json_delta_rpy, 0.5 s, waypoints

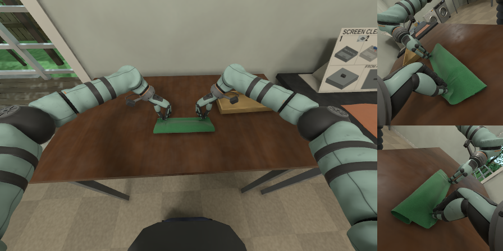R 588 -81 22, -17 0 -99, 2 100 0, 0, tips 12 32 105, 17 42 105, 4 41 106. L 583 92 22, -17 0 -99, -4 100 0, 0, tips 11 -32 105, 16 -42 105, 2 -40 106. Base. Head -2 38. Camera 209 -3 453, 61 -2 -80, -3 -100 1

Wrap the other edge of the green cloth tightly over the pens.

{"right": {"position": {"x": 1.6, "y": -11.6, "z": 6.7}, "rotation": {"roll": 0.0, "pitch": -1.5, "yaw": -3.6}, "grip": 0.84, "thumb": {"thumb_x": 0.1, "thumb_y": -36.2, "thumb_z": -1.0}, "index": {"index_x": 0.7, "index_y": 38.1, "index_z": 0.5}, "middle": {"middle_x": -0.7, "middle_y": 40.7, "middle_z": -0.7}}, "left": {"position": {"x": 1.1, "y": 12.3, "z": 7.0}, "rotation": {"roll": 0.4, "pitch": -1.5, "yaw": 3.5}, "grip": 0.83, "thumb": {"thumb_x": 0.9, "thumb_y": 34.8, "thumb_z": -1.1}, "index": {"index_x": 1.3, "index_y": -35.8, "index_z": 1.3}, "middle": {"middle_x": 1.3, "middle_y": -40.7, "middle_z": -0.7}}, "base": {"forward": 0.0, "left": 0.1, "turn_left": 0.0}, "head": {"pan": -0.1, "tilt": 0.0}}
